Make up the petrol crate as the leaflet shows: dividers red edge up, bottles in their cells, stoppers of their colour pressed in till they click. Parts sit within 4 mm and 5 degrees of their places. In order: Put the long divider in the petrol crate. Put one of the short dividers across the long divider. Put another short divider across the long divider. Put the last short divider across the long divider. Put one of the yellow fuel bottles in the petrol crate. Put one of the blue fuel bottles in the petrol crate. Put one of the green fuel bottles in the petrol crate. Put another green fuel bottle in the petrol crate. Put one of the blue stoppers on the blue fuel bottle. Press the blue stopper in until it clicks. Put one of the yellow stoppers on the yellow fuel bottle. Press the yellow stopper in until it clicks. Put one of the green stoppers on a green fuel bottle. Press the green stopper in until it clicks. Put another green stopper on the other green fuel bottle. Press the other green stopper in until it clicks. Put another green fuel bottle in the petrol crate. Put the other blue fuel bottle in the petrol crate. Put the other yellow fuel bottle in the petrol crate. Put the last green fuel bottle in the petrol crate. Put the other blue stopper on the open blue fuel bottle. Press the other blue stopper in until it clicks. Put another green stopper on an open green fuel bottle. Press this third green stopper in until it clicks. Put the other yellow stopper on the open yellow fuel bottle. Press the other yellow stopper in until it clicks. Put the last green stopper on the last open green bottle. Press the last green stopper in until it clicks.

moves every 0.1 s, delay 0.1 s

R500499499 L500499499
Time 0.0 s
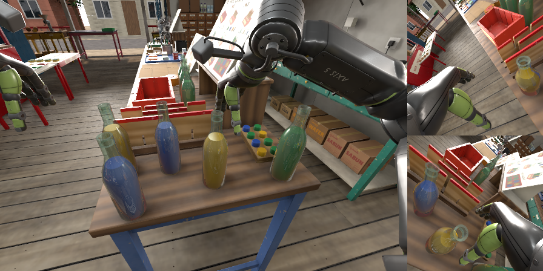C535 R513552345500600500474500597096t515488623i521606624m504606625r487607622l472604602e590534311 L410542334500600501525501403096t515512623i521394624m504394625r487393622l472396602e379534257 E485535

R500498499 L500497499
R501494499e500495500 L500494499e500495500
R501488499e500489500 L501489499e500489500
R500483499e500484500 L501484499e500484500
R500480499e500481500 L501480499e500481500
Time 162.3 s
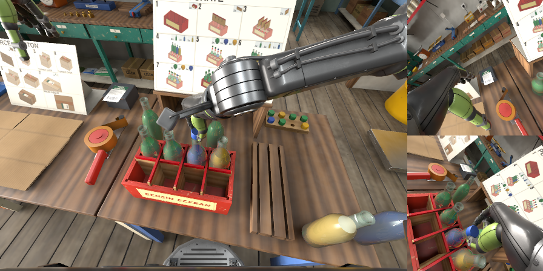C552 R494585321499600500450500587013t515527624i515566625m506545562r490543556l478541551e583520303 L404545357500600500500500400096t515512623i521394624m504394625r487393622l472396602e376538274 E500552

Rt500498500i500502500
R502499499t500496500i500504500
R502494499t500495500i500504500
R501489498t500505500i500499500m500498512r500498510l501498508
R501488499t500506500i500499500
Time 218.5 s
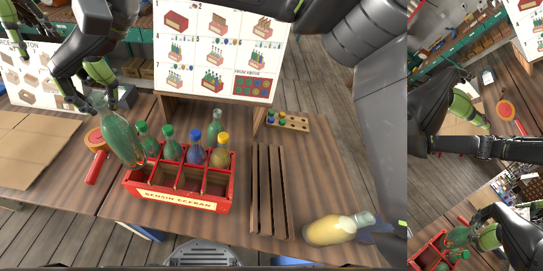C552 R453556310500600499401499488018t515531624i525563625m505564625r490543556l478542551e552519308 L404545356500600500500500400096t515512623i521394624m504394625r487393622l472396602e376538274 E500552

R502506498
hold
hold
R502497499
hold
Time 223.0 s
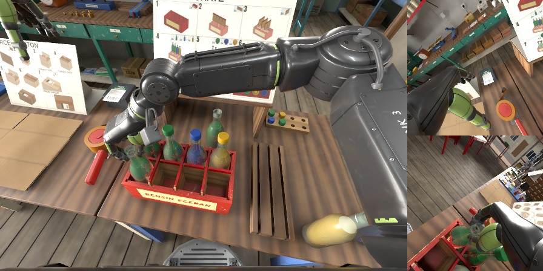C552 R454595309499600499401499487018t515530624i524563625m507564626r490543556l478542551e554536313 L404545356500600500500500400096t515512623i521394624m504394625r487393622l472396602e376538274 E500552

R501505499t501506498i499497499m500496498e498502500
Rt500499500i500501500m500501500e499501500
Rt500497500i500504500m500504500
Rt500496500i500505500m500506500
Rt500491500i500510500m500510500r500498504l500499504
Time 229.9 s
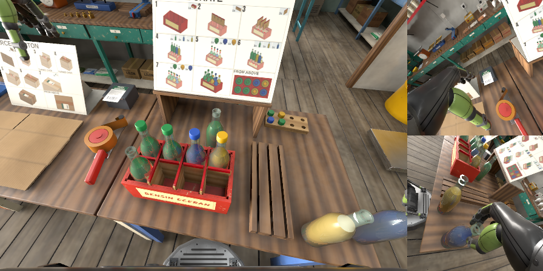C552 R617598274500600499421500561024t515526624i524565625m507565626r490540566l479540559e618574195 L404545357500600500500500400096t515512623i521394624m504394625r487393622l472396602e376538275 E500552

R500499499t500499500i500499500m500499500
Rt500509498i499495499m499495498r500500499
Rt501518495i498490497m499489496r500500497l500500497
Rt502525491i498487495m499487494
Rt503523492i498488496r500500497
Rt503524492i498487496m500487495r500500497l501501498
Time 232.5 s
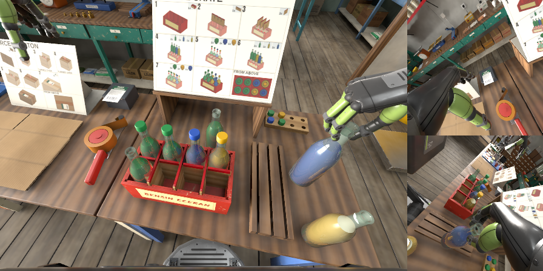C552 R563564304500600499401500515018t515529624i524563625m506563626r490542556l478541551e631541252 L404545357500600500500500400096t515512623i521394624m504394625r487393622l472396602e375538274 E500552

R452479497500489501500e486471534
R452479495500489501500
R451480495501489501500
R451483494501490501500
R451485494500490501500e472476535
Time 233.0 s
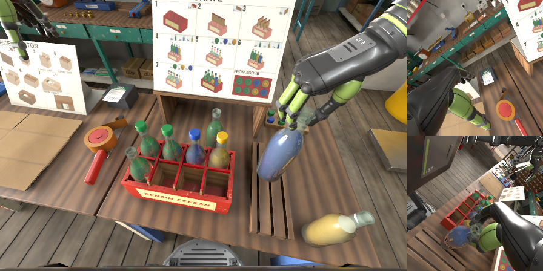C552 R537554303500600500400500494018t515529624i524563625m506563626r490542556l478541551e620527272 L404545357500600500500500400096t515512623i521394624m504394625r487393622l472396602e376538274 E500552

R454489494500490500500e470477532
R457494494500491500500e470482529
R464501495501493501500e475489524
R472507496501494501500e480495519
R482510497500496501500e486498513
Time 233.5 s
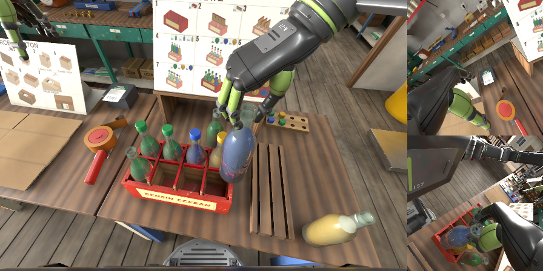C552 R514553300500600500403500478018t515529624i524563625m506563626r490542556l478541551e606518286 L404545356500600500500500400096t515512623i521394624m504394625r487393622l472396602e376538274 E500552

R489512497500498501500
R495509497
R499506498
R501502499500500500500
hold
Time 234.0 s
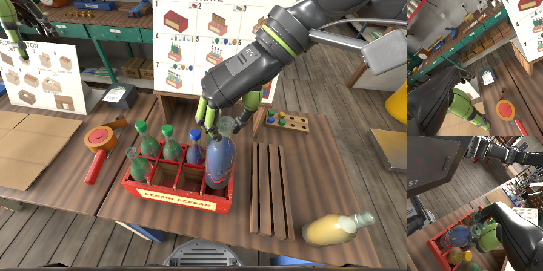C552 R508559300500600500403500475018t515529624i524563625m506563626r490542556l478541551e604519289 L404545356500600500500500400096t515512623i521394624m504394625r487393622l472396602e376538274 E500552

hold
hold
hold
hold
R503497498
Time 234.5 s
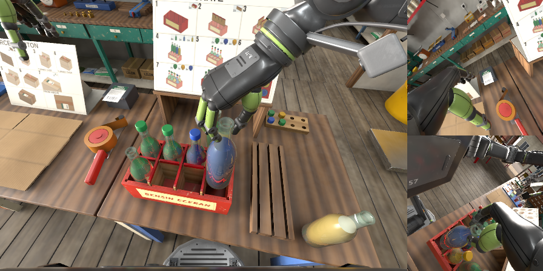C552 R509559300500600500403500475018t515529624i524563625m506563626r490542556l478542551e604519289 L404545356500600500500500400096t515512623i521394624m504394625r487393622l472396602e376538274 E500552

hold
R502497498
hold
Rt500523492r500501500
hold
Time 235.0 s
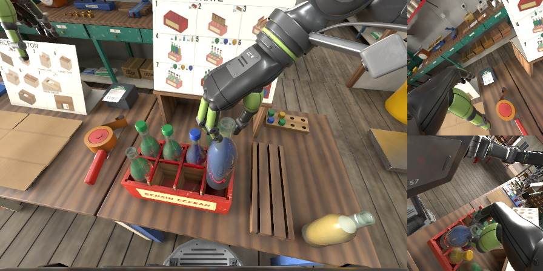C552 R509559299500600500403500475018t515529624i524563625m506563626r490542556l478541551e604519289 L404545356500600500500500400096t515512623i521394624m504394625r487393622l472396602e376538274 E500552

R500499498
R500502498
R500503498
R500503499
R499503499
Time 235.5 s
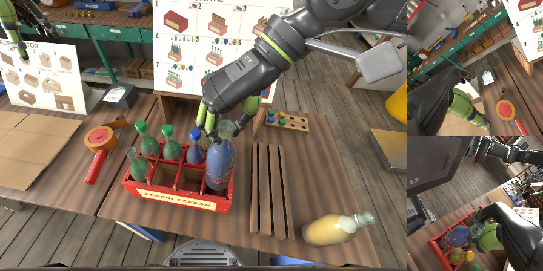C552 R509561299500600500403500475019t515529624i524563625m506563626r490543556l478542551e604520289 L404545356500600500500500400096t515512623i521394624m504394625r487393622l472396602e376538274 E500552

R499503499
R500503499
R501503498
R501502498
R501502499
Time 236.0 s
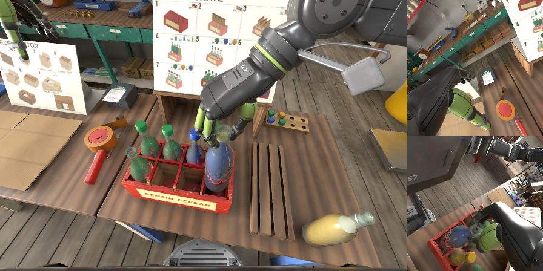C552 R508564299500600500403500475019t515529624i524562625m506563626r490543556l478542551e604521290 L404545356500600500500500400096t515512623i521394624m504394625r487393622l472396602e376538274 E500552

R501503499
R501503498
R501503498
R501503499
R502503499e500500500
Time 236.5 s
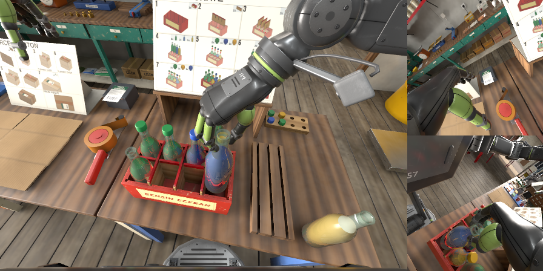C552 R508567299500600500403500475019t515529624i524562625m506563626r490543556l478542551e604523291 L404545356500600500500500400096t515512623i521394624m504394625r487393622l472396602e376538274 E500552

R502503499
R501502498
R501502498
hold
R501498499
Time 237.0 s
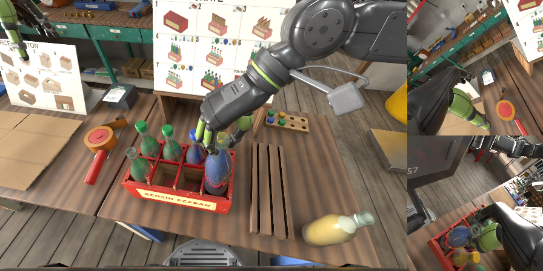C552 R508570299500600500403500475019t515529624i524562625m506563626r490543556l478542551e604523291 L404545356500600500500500400096t515512623i521394624m504394625r487393622l472396602e376538274 E500552

hold
hold
R501508498t502524492
R501519498
R502528499500500501500e501513504
R502533499e502514504
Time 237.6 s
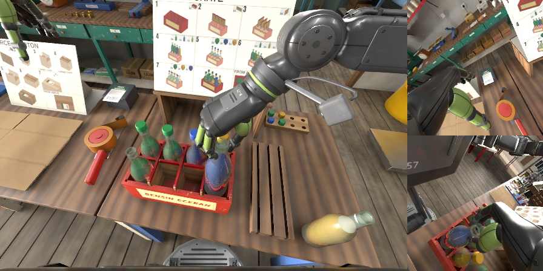C552 R508576299500600500403500475019t515529624i524562625m506563626r490543556l478542551e605527292 L404545356500600500500500400096t515512623i521394624m504394625r487393622l472396602e376538274 E500552

R502533499500500501500e500515505
R502529498e500513504
R502522498e500510503
R501515498e499507503
R501510499e500505502
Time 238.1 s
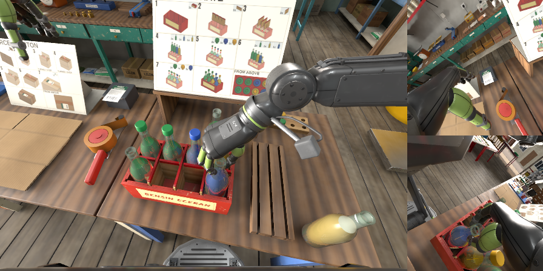C552 R508593299499600500403499475019t515529624i524562625m506563626r490543556l478542551e605533294 L404545356500600500500500400096t515512623i521394624m504394625r487393622l472396602e376538274 E500552

R501509499t501518494i499491497m499490495e500505502
R501504499t500506498i500497499m500496498e500503501
Rt500499500i500501500m500501500e501501500
Rt500497500i499503500m500503500
Rt500495500i499505500m500505500
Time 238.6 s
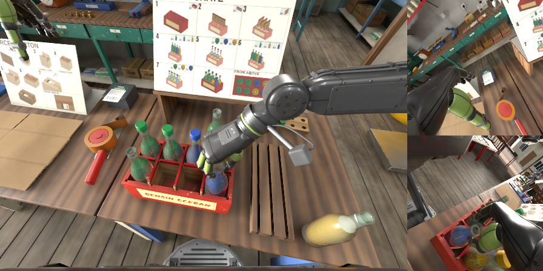C552 R508596300498600500403499475022t515528624i524564626m506565626r490543556l478542551e605534295 L404545356500600500500500400096t515512623i521394624m504394625r487393622l472396602e376538274 E500552

Rt500490500i500510499m500510499r500498503l500500503
Rt500493500i500510499m500510499r500497504l500499503
Rt500497500i500505500m500505500r500498506l501498506
Rm500500501l500499503
Rm500498500l500500503
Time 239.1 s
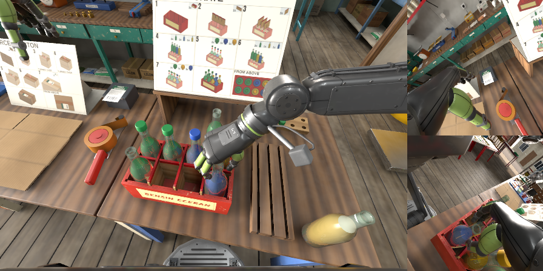C552 R508596300499600500403499475040t514520624i524575625m506575625r490540561l478540556e605534294 L404545356500600500500500400096t515512623i521394624m504394625r487393622l472396602e376538274 E500552

Ri500499500r500500502l500500502
Rr500500502
Rr500500502
R501497499r500500502l501500501
R501486499
R502475499t500498500i500501500m500502500
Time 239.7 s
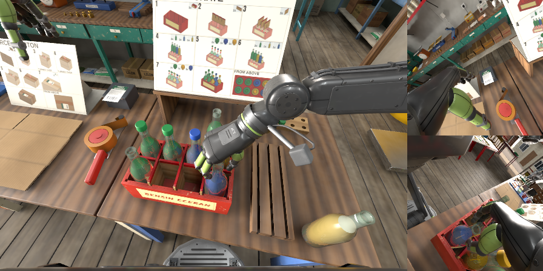C552 R508594300499600500403499475038t515520624i523574625m506573625r490540566l479540559e605533294 L404545356500600500500500400096t515512623i521394624m504394625r487393622l472396602e376538274 E500552

R507471496l500499501
R516473493500501501500e514491483
R531480488500504501500i500501500
R543487483500506500500
R549491481500507499500
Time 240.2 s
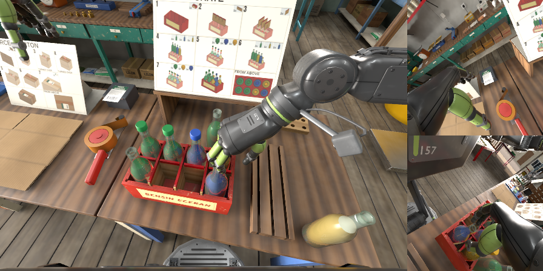C552 R521582295498600501402498480042t514518624i524575625m506575625r490540566l479539560e617532280 L404545356500600500500500400096t515512623i521394624m504394625r487393622l472396602e376538274 E500552

R551493480499508499500
R552495480499509499500
R552497480500509499500
R551498480499508499500
R551499480499508499500
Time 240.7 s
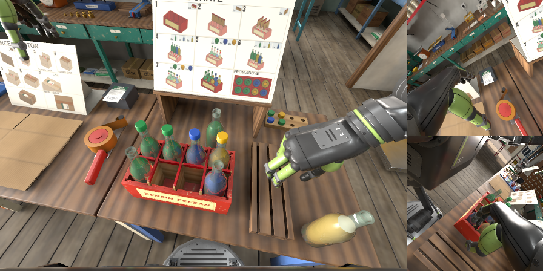C552 R548580285498600501400498496042t514518624i524575625m506575625r490540566l479539560e633546245 L404545357500600500500500400096t515512623i521394624m504394625r487393622l472396602e376538274 E500552

R551500480499509499500e501535436
R552501481499509499500e495535440
R550504481499508499500e489533449
R546507482499507498500e487529456
R535510487
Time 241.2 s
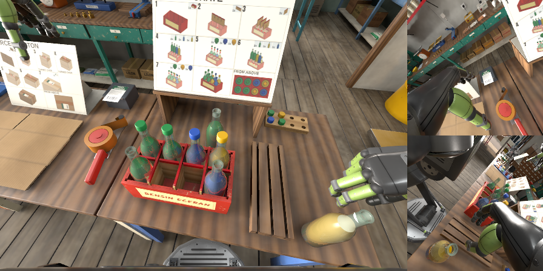C552 R575581275498600501401498511042t514518624i524575625m506575625r490540566l479539560e629565214 L404545357500600500500500400096t515512623i521394624m504394625r487393622l472396602e376538275 E500552

R523511492499502499500
R511508496
hold
hold
hold
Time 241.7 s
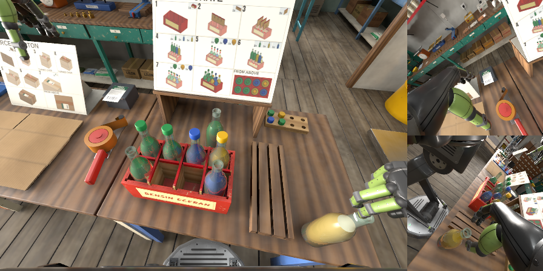C552 R581585273499600500401499513042t514518624i524575625m506575625r490540566l479539560e626567209 L404545357500600500500500400096t515512623i521394624m504394625r487393622l472396602e376538275 E500552

hold
hold
hold
R499499500
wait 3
R500508499501500499500
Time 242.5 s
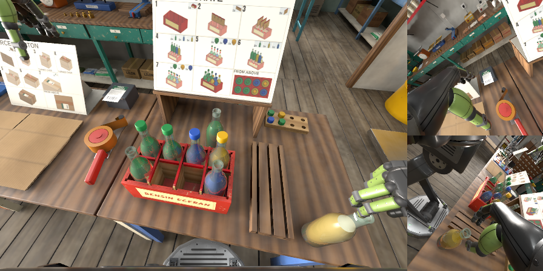C552 R581585273499600500401499513042t514518624i524575625m506575625r490540566l479539560e627567209 L404545357500600500500500400096t515512623i521394624m504394625r487393622l472396602e376538275 E500552

R501517498t501504500i500495500m500495500
R501521498t501506500i500497500m500498500l500500499
R501522499t500504500i500496500m500496500l500501500e495505491
R500519499t500503500i500495500m500495500e496504492
R500515499t500503500e496504495
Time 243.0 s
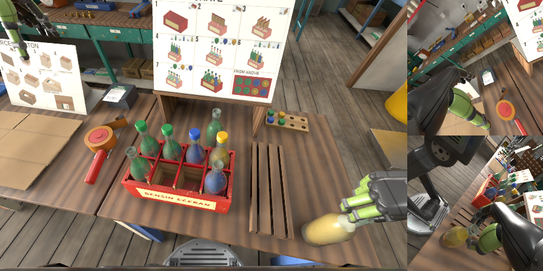C552 R581596273500600500401500513032t515523624i524570625m506570625r490540566l478539560e624569204 L404545357500600500500500400096t515512623i521394624m504394625r487393622l472396602e376538275 E500552

R500508499i500495500m500495500
Rt500503500i500495500m500495500l500499500
Rt500503500i500495500
Rt500503500i500501500m500495500
Rt500501500m500495500
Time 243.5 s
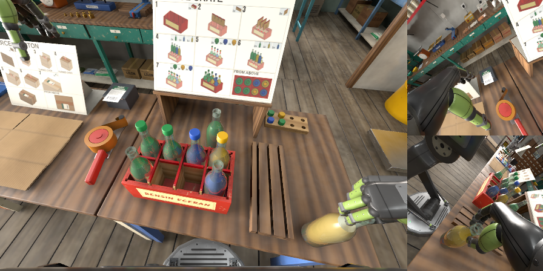C552 R581598273500600500401500513023t515527624i524565626m506564625r490540566l478539560e624570204 L404545357500600500500500400096t515512623i521394624m504394625r487393622l472396602e376538275 E500552

Rt500504499i499496499m500498499
Rt501512497i499491498m500495497r500500497l501501498
Rt501511497l501501497
Rt501513496m500494497r500500497
Rt501515496i499491498m500494498r500500497l501500497
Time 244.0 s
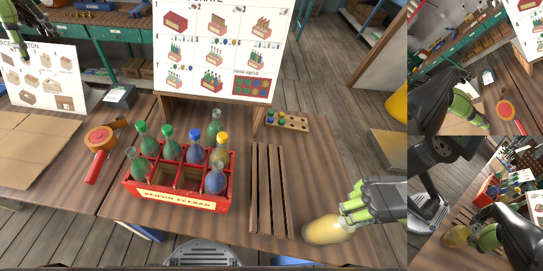C552 R581598273500600500401500513020t515529624i524564625m506562625r490540563l479540557e624570203 L404545357500600500500500400096t515512623i521394624m504394625r487393622l472396602e376538275 E500552

Rt501516495m500493497r500500497
Ri499490497r500500497l500500498
Rr500500497l500500498
Ri498490497l500500498
Rr500501497l500501498
hold
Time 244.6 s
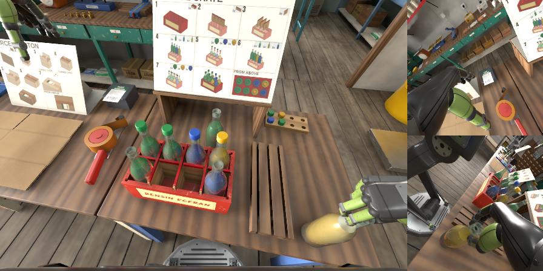C552 R581598273500600500401500513019t515529624i524564625m507562625r490540559l479540553e624570203 L404545357500600500500500400096t515512623i521394624m504394625r487393622l472396602e376538275 E500552

hold
R500495499r499501499l500501499
R500490499
R498481500500499500500t502517495i499489497m499492497r500501499l500501499
R495473500t502520494i498488496m499491497r500502499
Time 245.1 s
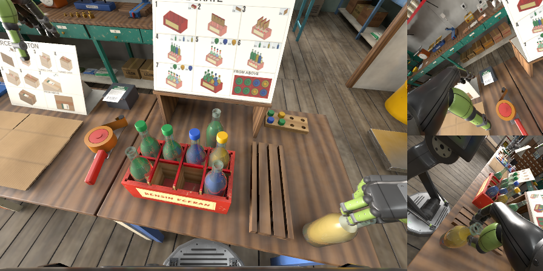C552 R581596273500600500401500513019t515529624i524564626m507562625r490542556l478541552e624569205 L404545357500600500500500400096t515512623i521394624m504394625r487393622l472396602e376538275 E500552

R490463501500497500500t502522493i498487496m499490496
R485457502500496500500t503524492i497486495e513489530
R479455503500495500500i498486495
R474455503500494500500
R469458504500494500500
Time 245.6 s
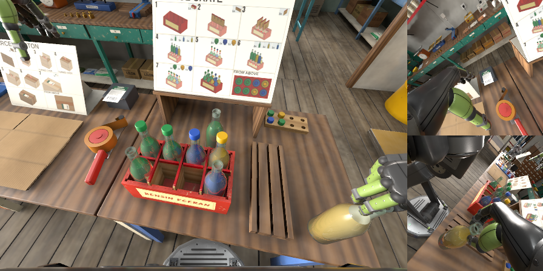C552 R573576274500600501400500506018t515529624i524564626m506561625r490543556l478542551e631561221 L404545357500600500500500400096t515512623i521394624m504394625r487393622l472396602e375538275 E500552

R464462505500493500500
R460465505499493501500
R458468505499493501500
R457470505500493501500
R455471506500493501500
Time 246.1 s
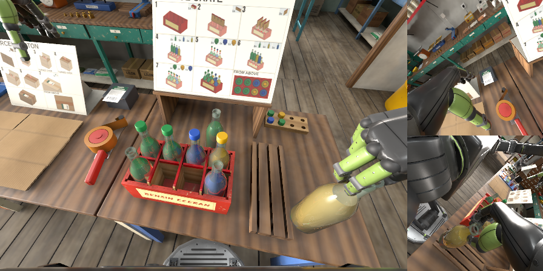C552 R553557277501600500400501492018t515530624i524564626m506561625r490543556l478542551e631540248 L404545357500600500500500400096t515512623i521394624m504394625r487393622l472396602e376538274 E500552

R455473507501494501500e480459545
R454474508501494501500e475459542
R455474509500493501500e470461540
R455474510500493501500e465464539
R456474512500493500500e462468536
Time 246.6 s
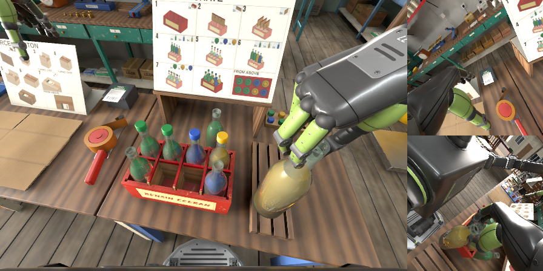C552 R528544282501600500402501479018t515530624i524564626m506561625r490543556l478542551e617518272 L404545357500600500500500400096t515512623i521394624m504394625r487393622l472396602e376538274 E500552

R457474515500493500500e459472534
R458474518501493501500e458476530
R461477520501494501500e458485530
R464482522500494500500e458495532
R468489522500494500500e461499527
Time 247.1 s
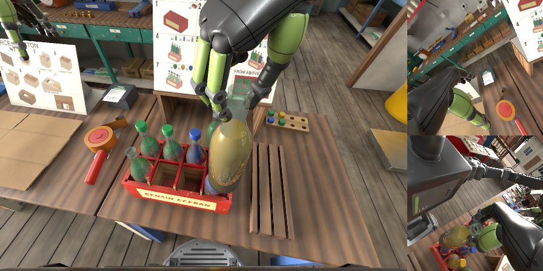C552 R504532291501600500406501467018t515529624i524564626m506561625r490543556l478542551e593508290 L404545357500600500500500400096t515512623i521394624m504394625r487393622l472396602e376538274 E500552

R473499521500494501500i497485495m500492497e468501520
R478510518501494501500e475505517
R485523513501494500500e484512516
R490532509500494500500e491516515
R495538505500495500500e496519513
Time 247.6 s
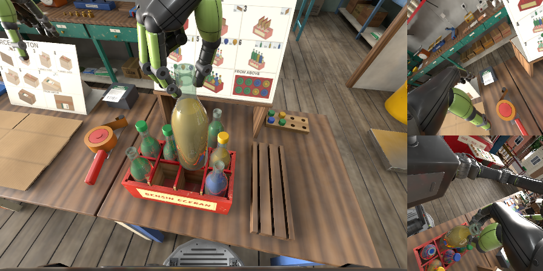C552 R491538302501600500410501456018t515530624i524564626m506561625r490543556l478542551e582512299 L404545356500600500500500400096t515512623i521394624m504394625r487393622l472396602e376538274 E500552

R498539502501496500500e500520511
R500535500500497500500e501517508
R501526499500497501500e502513506
R501517498e501509504
R501510498
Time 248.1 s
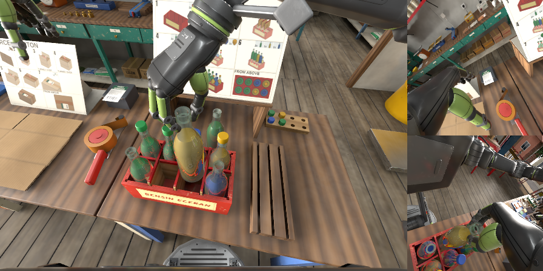C552 R490558303500600500413500450018t515530624i524564626m506561625r490543556l478542551e583521303 L404545356500600500500500400096t515512623i521394624m504394625r487393622l472396602e376538274 E500552

hold
hold
hold
R501497498
hold
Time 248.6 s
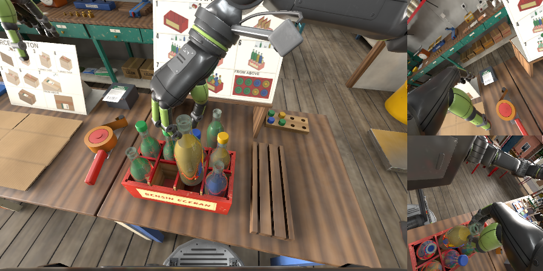C552 R490560303500600500413500450018t515530624i524564626m506561625r490543556l478542551e583521303 L404545356500600500500500400096t515512623i521394624m504394625r487393622l472396602e376538274 E500552

R501499499
R501500499
R500501498
R500501498
R500501498
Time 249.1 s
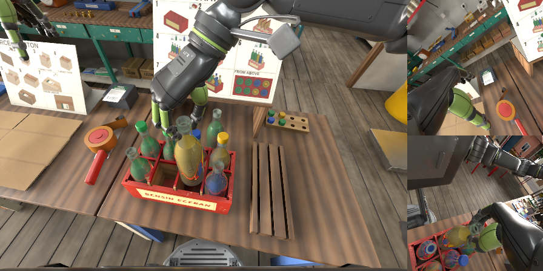C552 R489561303500600500413500450018t515530624i524564626m506561625r490543556l478542551e583522304 L404545356500600500500500400096t515512623i521394624m504394625r487393622l472396602e376538274 E500552

R500501498
R500501498t502523492i497484494
R501502499
R501503499
R502503499
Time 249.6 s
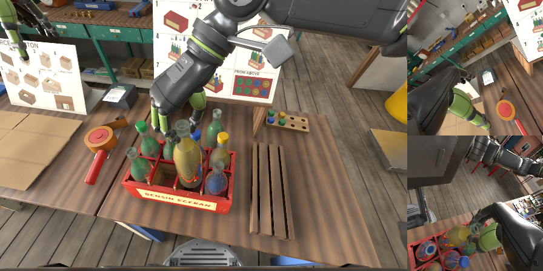C552 R489564303500600500413500450018t515529624i523564626m506561625r490543556l478542551e582523304 L404545356500600500500500400096t515512623i521394624m504394625r487393622l472396602e376538274 E500552

R502503499
R501503498
R501502498
R501502499
R501503499
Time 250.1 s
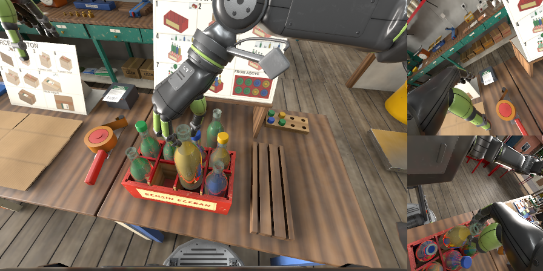C552 R489567303500600500413500450018t515529624i523564626m506561625r490543556l478542551e583525305 L404545356500600500500500400096t515512623i521394624m504394625r487393622l472396602e376538274 E500552

R501503498
R502503498e499499500
R502502499
R501500499
hold
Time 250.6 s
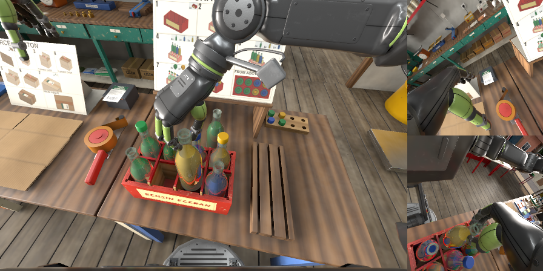C552 R489570303500600500413500450018t515530624i523564626m506561625r490543556l478542551e583525305 L404545356500600500500500400096t515512623i521394624m504394625r487393622l472396602e376538274 E500552

R501497498
hold
hold
hold
R502497498
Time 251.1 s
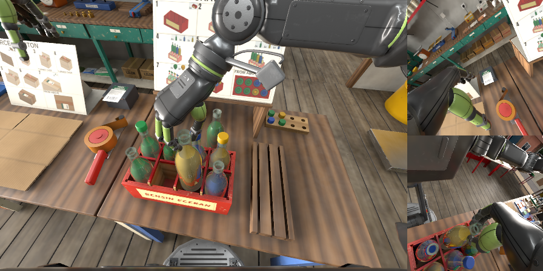C552 R489570303500600500413500450018t515529624i523564626m506561625r490543556l478542551e583525305 L404545356500600500500500400096t515512623i521394624m504394625r487393622l472396602e376538274 E500552

hold
hold
hold
hold
R502507498
